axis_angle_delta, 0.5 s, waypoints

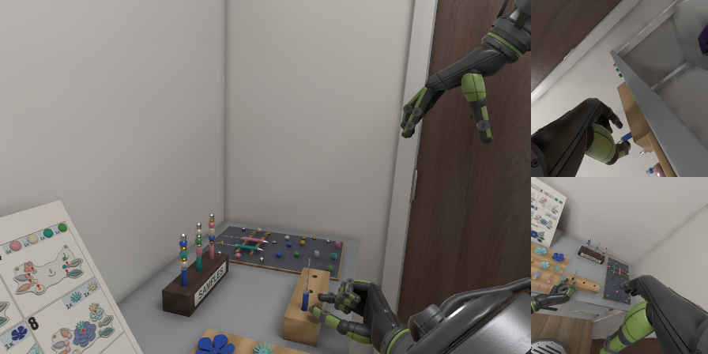R 293 43 368, 0 0 -100, 100 0 0, 96, tips 15 -12 123, 21 106 124, 4 106 125, -13 107 122, -28 104 102. L 424 188 67, 99 16 1, -16 99 -2, 14, tips 15 -27 124, 15 -67 125, 7 -43 74, -10 -41 65, -21 -39 59. Base. Camera 205 664 404, 58 -79 -21, -80 -60 3

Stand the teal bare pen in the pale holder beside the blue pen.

right position: -0.1 0.0 0.0; rotation: 0.83 -0.55 -0.06 0.1
left position: -1.6 -0.2 5.2; rotation: -0.18 0.98 0.00 3.3; thumb: 0.0 0.0 0.0; index: 0.0 0.0 0.0; middle: 0.0 0.0 0.0; ring: 0.0 0.0 0.0; little: 0.0 0.0 -0.1
base: 0.0 0.0 0.1
